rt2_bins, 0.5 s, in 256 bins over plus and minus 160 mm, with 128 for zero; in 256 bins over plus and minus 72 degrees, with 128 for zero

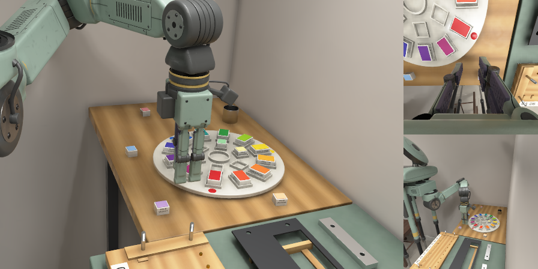R 539 -16 67, 1 1 -100, -3 -100 -1, 32. Camera 291 -616 438, 38 82 -43, 92 -38 8

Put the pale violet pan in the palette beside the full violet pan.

0 96 109 112 128 128 127 186
